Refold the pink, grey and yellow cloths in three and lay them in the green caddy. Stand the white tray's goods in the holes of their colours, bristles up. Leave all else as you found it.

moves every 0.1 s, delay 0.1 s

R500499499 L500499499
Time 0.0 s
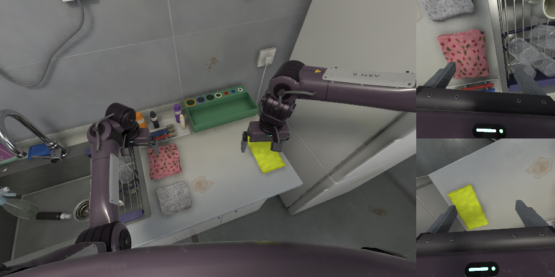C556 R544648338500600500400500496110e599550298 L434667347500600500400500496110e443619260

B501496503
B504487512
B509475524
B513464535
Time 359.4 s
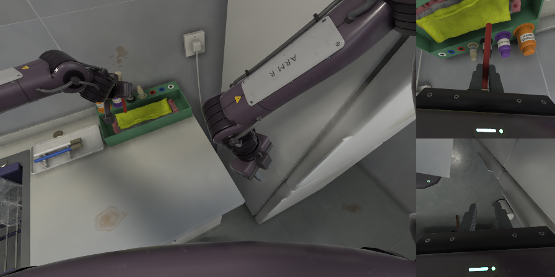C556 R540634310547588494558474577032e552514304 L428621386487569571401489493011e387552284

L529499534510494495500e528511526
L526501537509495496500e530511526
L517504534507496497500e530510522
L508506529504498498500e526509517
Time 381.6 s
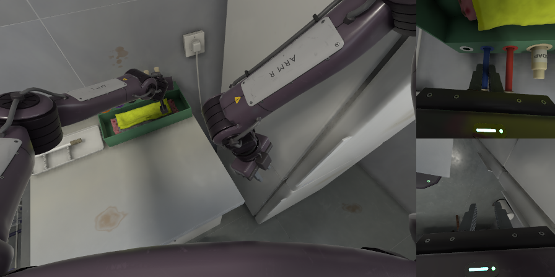C556 R539635310547588494558474577032e551514304 L449641418485557581402500481011e420567303

L500499499
L500499499
hold
hold
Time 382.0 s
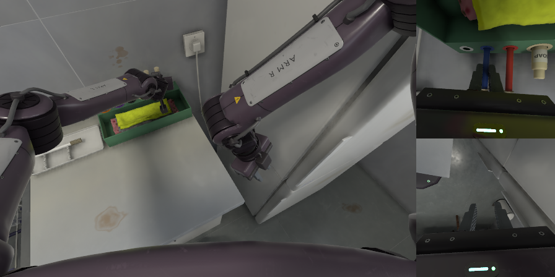C556 R539635309547588494558474578032e551514304 L449640417485557580402500481011e420567302

hold
hold
L501499498500500500510
L501499498500500500508
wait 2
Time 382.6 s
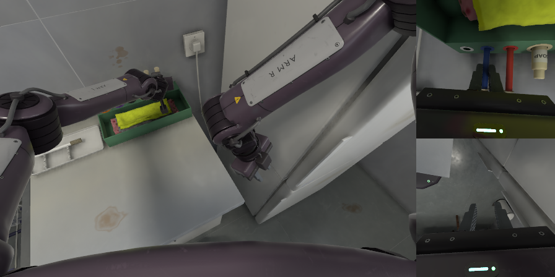C556 R539635309547588494558474577032e552514304 L449641417485557580402500481019e420567302

hold
hold
hold
hold
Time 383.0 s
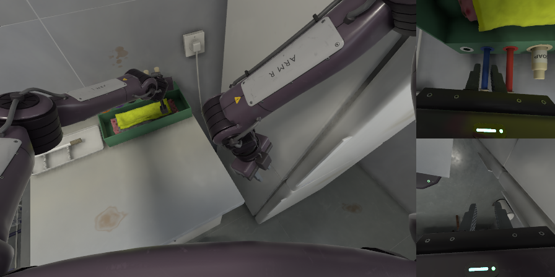C556 R539635309547588494558474577032e552514303 L449641417485557580402500481019e420567302

L501493491
L503488483
L504482476
L505480470499500501500
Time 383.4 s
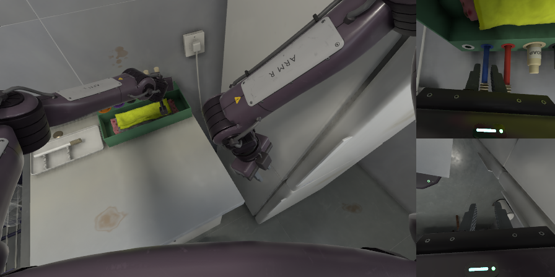C556 R539635309547588494558475577032e552514303 L450635409485557580402500482019e413564300

L496481468496502503500e475485491
L485485468493505504500e475482489
L473487467491505505500
L465490465490506506500
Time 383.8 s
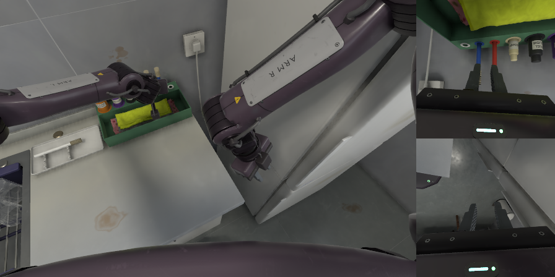C556 R539635310547588494558475577032e551514304 L444629397486563576401493487019e399557294

L461494467490506507500
L460497470489506507500
L462500474488507507500e481487483
L463502476486508508503
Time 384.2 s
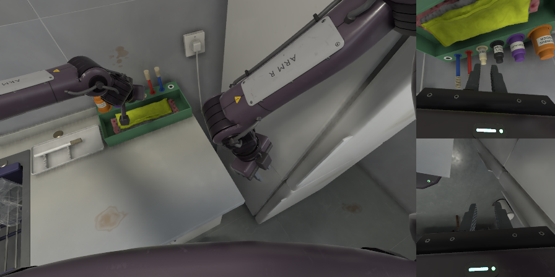C556 R540635310547588494558474577032e552514304 L425628383486575565402480502019e388552284

L465502478486508509500
L465503478486507509500
L466503478486508508500
L467503479487508508500
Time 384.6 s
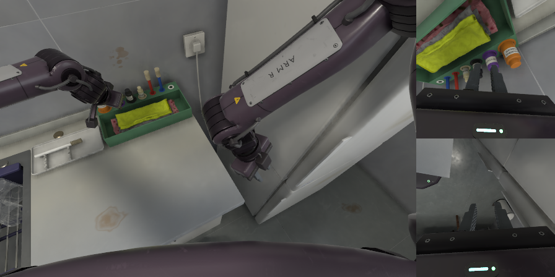C556 R540635310547588494558474577032e552514304 L409630374483585550407469519022e383548279

L467504479487508509500
L469503480486508509500
L471503482486508508500e503494504
L473504483487508508500e505492507
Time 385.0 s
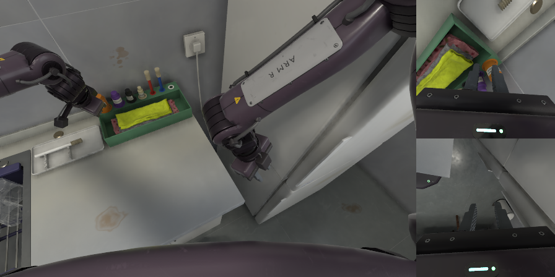C556 R540635310547588494558474577032e552514304 L395632366476591534415464538022e382546277

L475504484487507509500e507495509
L477504484487507509500
L478506485486508509500
L479508486486508509500
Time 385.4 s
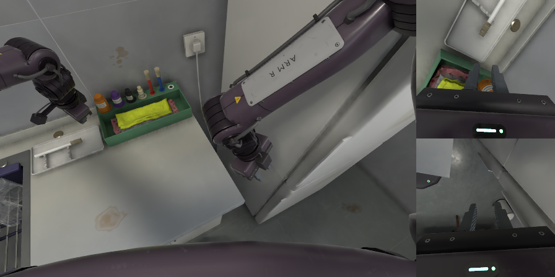C556 R540635310547588494558474577032e552514304 L385634360468593521424462553022e384544280

L481509487487508508500
L481510487487508508500
L481511488487508509500
L482512488487508509500
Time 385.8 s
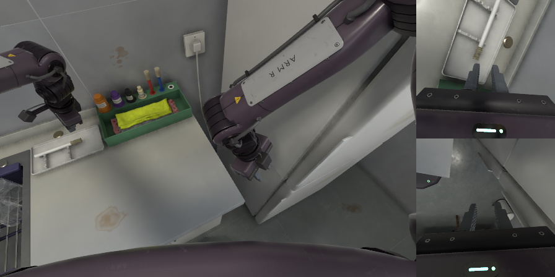C556 R540635310547588494558474577032e552514304 L376639355458591506437466570022e389546285

L484514489487508509500
L484515490487508509500
L486516491488507508500
L489516492490507507500
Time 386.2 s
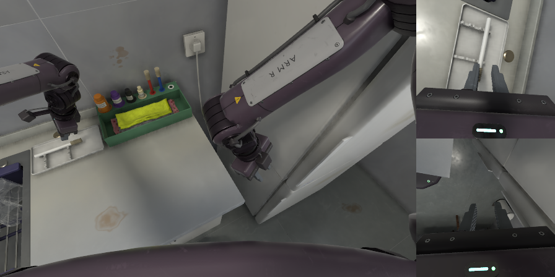C556 R540635310547588494558474578032e552514304 L368648351446584493451475584022e396551292

L491514494492506506500
L494511496494504504500
L498505497497502502500
L500500498499500501500
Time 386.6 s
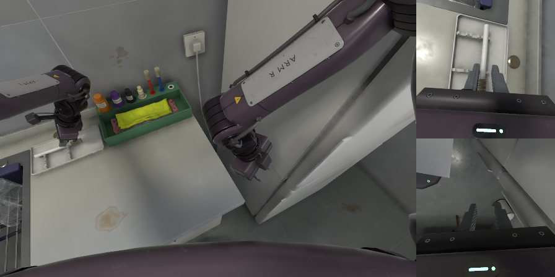C556 R540635310547588494558474578032e552514304 L365652350441580490457479588022e400555295

hold
hold
L501499498
L500501498
L500503497
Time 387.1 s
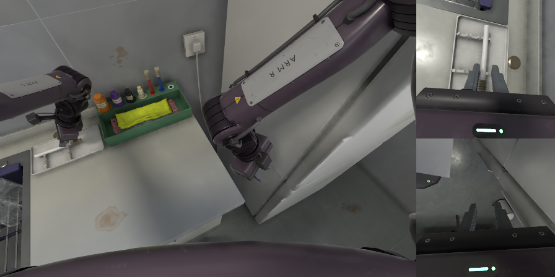C556 R540635310547588494558474577032e552514304 L365652350441580490457479588022e401556295

L500504497
L499504497
L499503497
L499503497
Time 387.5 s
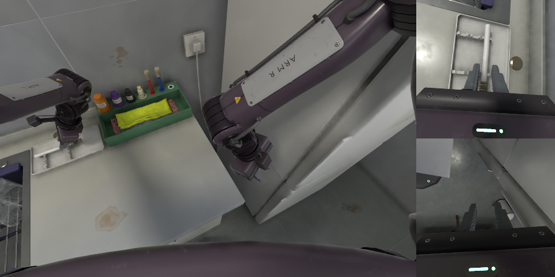C556 R540635310547588494558474577032e552514304 L364655349441580490457479588022e401557295

L498503498
L498504498
L499504498
L498503498
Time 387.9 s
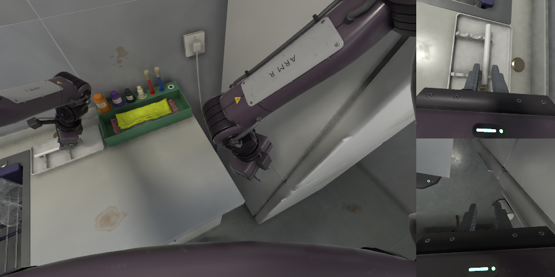C556 R540635310547588494558474578032e552514304 L363657349441580490457479588022e401559295

L498502498
L498502498
L497503498
L497503498
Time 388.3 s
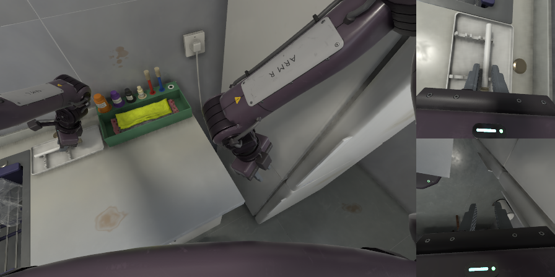C556 R540635310547588494558474577032e552514304 L361659348441580490457479588022e402560295

hold
hold
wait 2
L501498498500500501493
hold
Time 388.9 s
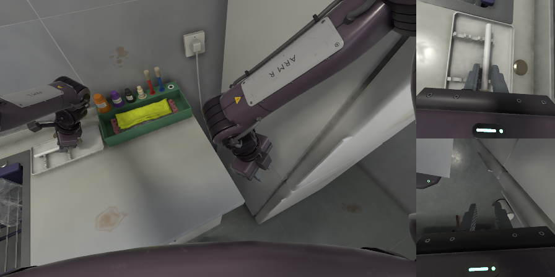C556 R540635310547588494558474577032e552514304 L361659348441580490457479588022e402561295

hold
hold
L501499498500500500495
hold
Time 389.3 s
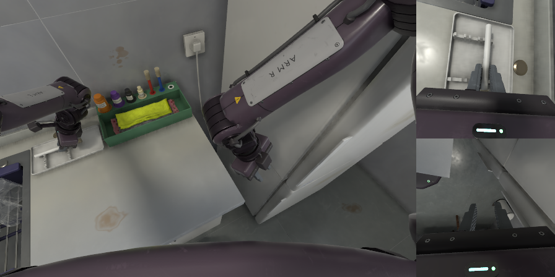C556 R540635310547588494558474577032e552514304 L361659348441580490457479588011e402561295

L501498498500500500496
hold
L501498499501500500496
hold
L501499499500500500500
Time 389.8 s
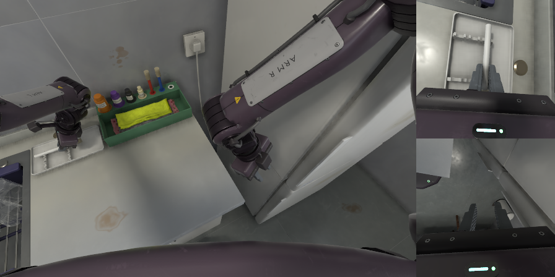C556 R540635310547588494558474577032e552514304 L361659348441580490457479588011e401560295

L501499498
hold
hold
L503490499
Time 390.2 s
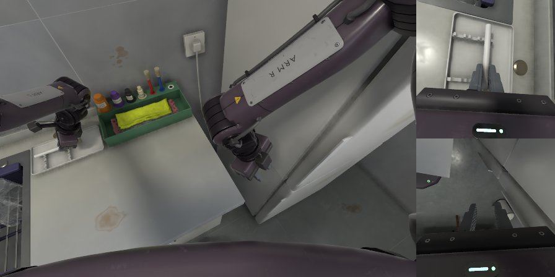C556 R540635310547588494558474578032e552514304 L361659348441580490457479588011e401561295

L504481500501500499500
L506477502504498497500
L508476502508495495500
L509477503511493494500
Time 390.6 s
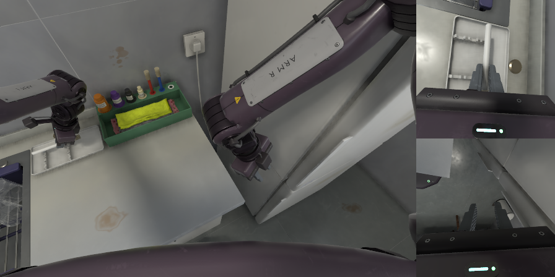C556 R540635310547588494558474577032e552514304 L363652349444582492454477586011e396554291

L510479503512492492500
L512480504512492492500
L513481505513492492500
L515483506513492492500
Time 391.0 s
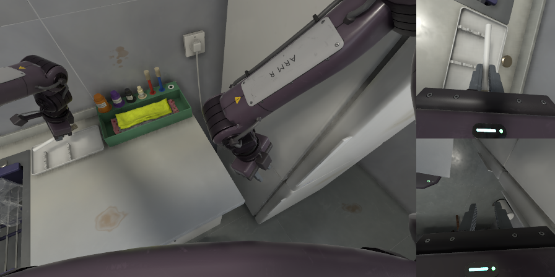C556 R540635310547588494558474577032e552514304 L368642352455589504440467572011e387548284

L517484507513492492500
L519484509513492492500
L520484510513492492500
L523485510513493492500
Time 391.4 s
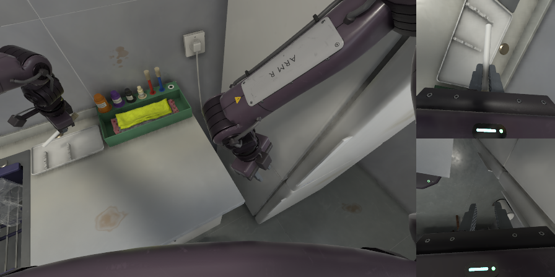C556 R540635310547588494558474577032e552514304 L375636355464592515428462559011e381546277

L525485511513493492500
L526486512513492491500
L528487513513492491500
L529488514513492492500
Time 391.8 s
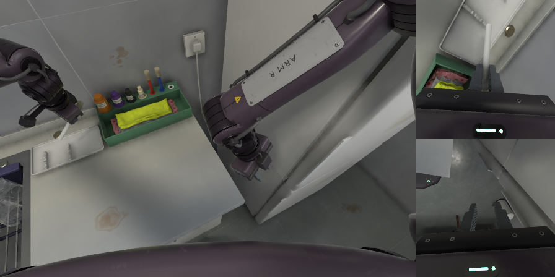C556 R540635310547588494558474577032e552514304 L387630362475591532416463540011e379546273

L529489515513492492500
L530491515512493492500
L531492516512493492500
L533494517512493493500e505503510
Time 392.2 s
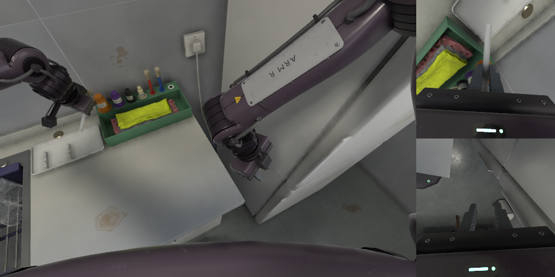C556 R540635310547588494558474577032e552514304 L400626369481587546408468522011e379548273

L535495518511494494500e509500514
L537494520511494494500
L541494522511494494500
L542495523510494494500
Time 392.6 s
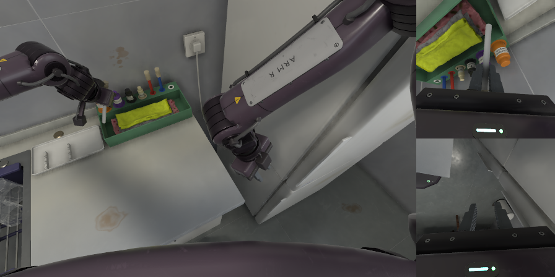C556 R540635310547588494558474577032e552514304 L417624378484580558404475508011e383549280

L543495523510494494500
L543495524511494493500
L543495524511494493500e524508523
L542495524510494494500e529507524
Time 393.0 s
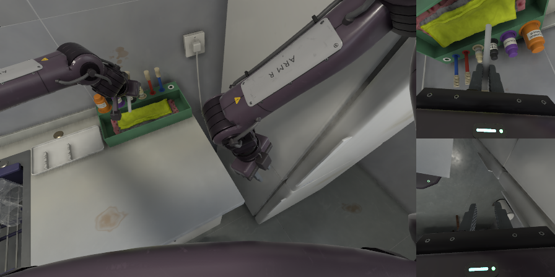C556 R540635310547588494558474578032e552514304 L435622389486571569401485495011e392552289

L541495524510495495500e528507523
L539497525510495495500e531509521
L536499527509495495500e533511520
L531499532507496495500e537510519
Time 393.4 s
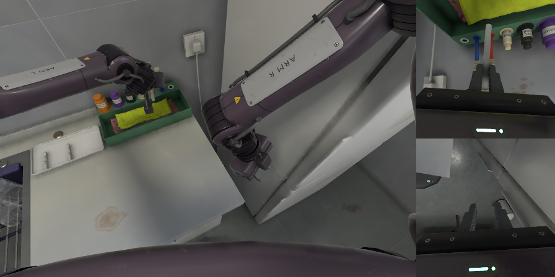C556 R539635310547588494558474578032e551514304 L452621401485562577401495486011e406556298

L525501536506497496500e541509518
L515504535505498498500
L505506531503499499500
L498506524
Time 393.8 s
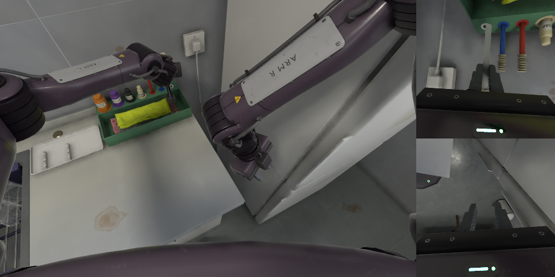C556 R539634309547588494558474578032e551514303 L460622415485558580402500482011e421559304

L494506517
L495504509
hold
hold
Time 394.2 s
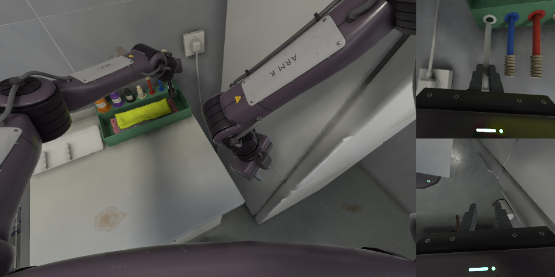C556 R539634309547588494558474577032e552514303 L459625422485558580402500482011e426561305

hold
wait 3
L499499499
hold
hold
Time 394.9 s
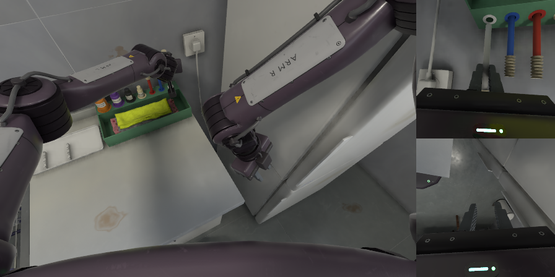C556 R539634309547588494558474577032e552514303 L458625422485558580402500482011e426561305

L501499498
hold
L500500498
L500502497
L500503497
L500503498
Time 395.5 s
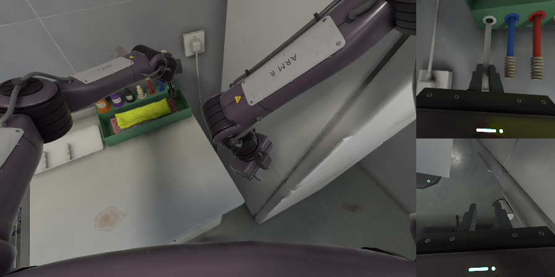C556 R539634309547588494558474578032e552514303 L458627422485558580402500482011e426562305

hold
L500500498
hold
hold
hold
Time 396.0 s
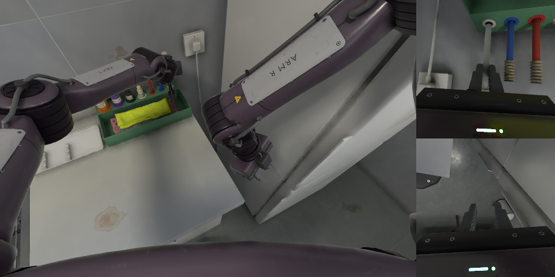C556 R539634309547588494558474577032e552514303 L458627422485558580402500482011e426562305

L500500499
L500502499
L501504498
L501505498
L500505498
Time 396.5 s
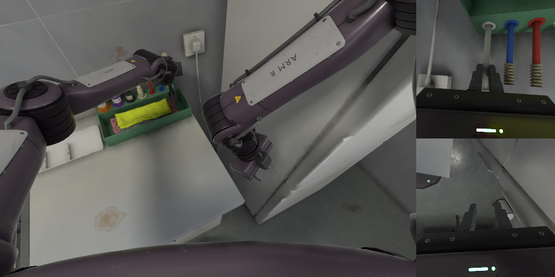C556 R539634309547588494558474577032e552514303 L458629422485558580402500482011e427564305

L500504498
L500504498
L501504498
L501504498
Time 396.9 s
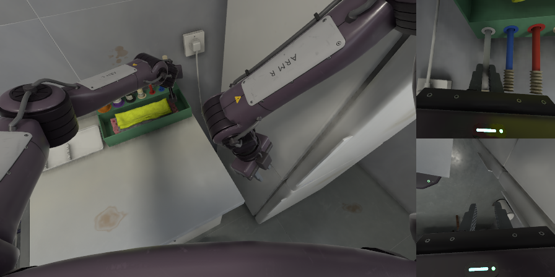C556 R539634309547588494558474577032e552514303 L458632422485558580402500482011e428565305

L500504498
L500504498
L500505498e510502501
L500505498
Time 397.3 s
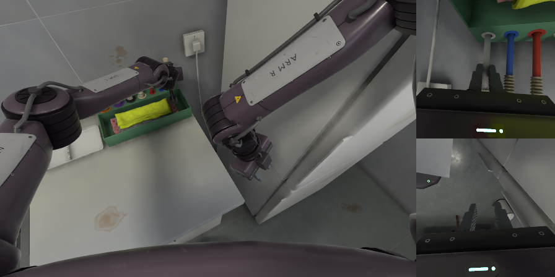C556 R539635309547588494558474578032e552514303 L458635422485558580402500482011e429566305

L500504499
L500504498
L500503498
L500504498
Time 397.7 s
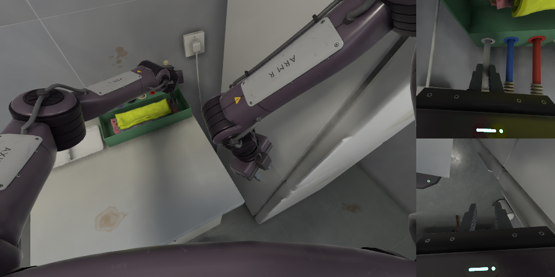C556 R539635309547588494558474577032e551514303 L458637422485558580402500482011e430567304

L500504498
L500504498
L500504498
L500504498
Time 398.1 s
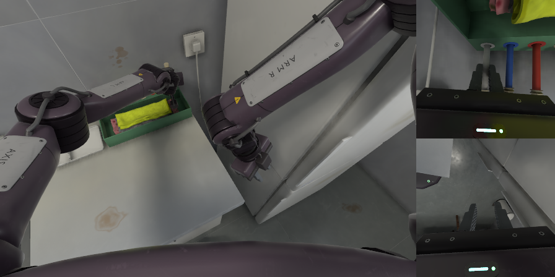C556 R539635309547588494558474578032e551514304 L458640422485558580402500482011e431569304

L500504498
L501504498
L500502498
hold
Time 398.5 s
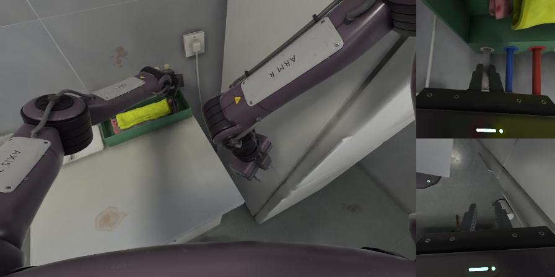C556 R539635310547588494558474577032e551514304 L458641422485557581402500482011e432570305

hold
L500499499500500500500
hold
hold
hold
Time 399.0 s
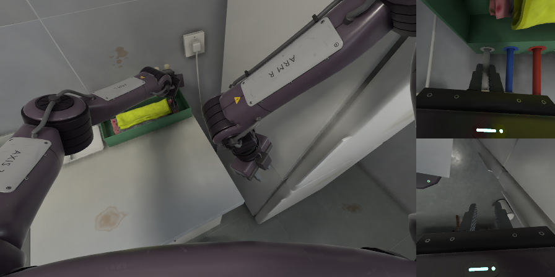C556 R539635310547588494558475578032e551514304 L458641422485557581402500482011e432570304

hold
L500498498
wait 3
L500498498500500500510
L500498498500500500508
hold
L500499498
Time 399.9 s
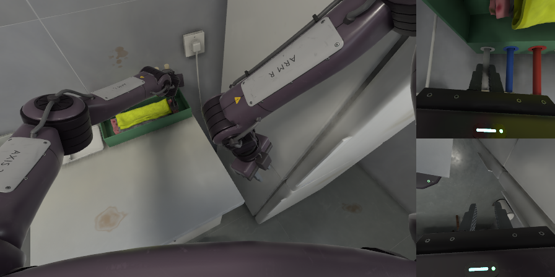C556 R539635309547588494558474577032e551514304 L458641422485557581402500482018e432570304

hold
hold
hold
hold
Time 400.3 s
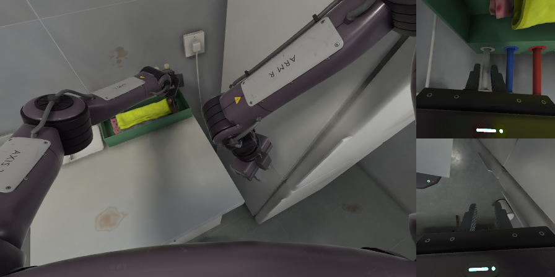C556 R539635309547588494558474577032e551514303 L458641422485557581402500482019e432570304

hold
hold
L500498497
hold
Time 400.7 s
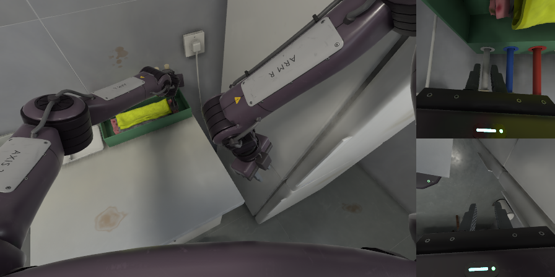C556 R539635309547588494558474577032e551514303 L458641422485557581402500482019e432570304

hold
hold
hold
L502496491
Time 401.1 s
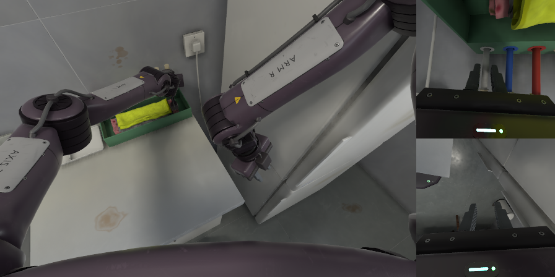C556 R539635309547588494558474577032e551514304 L458641422485557581402500482019e432570304

L503493484
L503487478
L504482473500500500509
L503479469499500500500e475489495
